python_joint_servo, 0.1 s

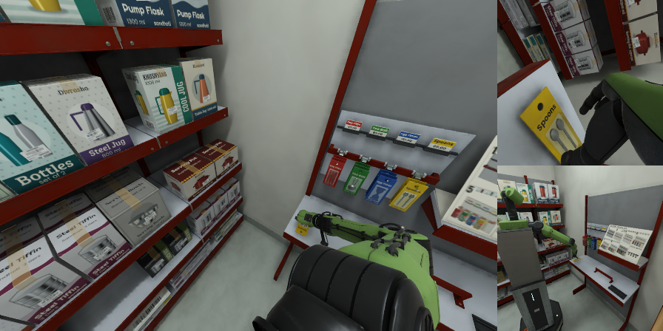R joints -34 56 66 3 19, 267 -636 55, 11 -56 -82, 96 27 -5, 40, tips 15 9 125, 15 84 126, 7 44 74, -10 40 66. Torso joints 845. Base. Head -44 38. Camera 112 -61 833, 56 -55 -62, -70 -71 0
arm.servo_j([-0.595, 0.974, 1.160, 0.057, 0.330])
arm.gripper.move(0.040)
arm.move_thumb(0.015, 0.009, 0.125)
arm.move_index(0.015, 0.084, 0.126)
arm.move_middle(0.007, 0.044, 0.074)
arm.move_ring(-0.010, 0.040, 0.066)
torso.move(0.845)
base.move(0.000, 0.000, 0.000)
head.move(-0.775, 0.664)

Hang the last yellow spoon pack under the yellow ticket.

arm.servo_j([-0.573, 0.959, 1.133, 0.072, 0.308])
arm.move_thumb(0.015, 0.009, 0.124)
arm.move_index(0.015, 0.085, 0.126)
arm.move_middle(0.007, 0.044, 0.073)
head.move(-0.774, 0.665)
